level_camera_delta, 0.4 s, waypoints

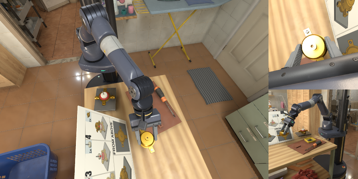R 53 523 96, 14 81 -57, -97 0 -23, 57. Base. Camera 1507, 0 84 54, 100 0 0

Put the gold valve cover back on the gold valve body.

R458490649499518501493
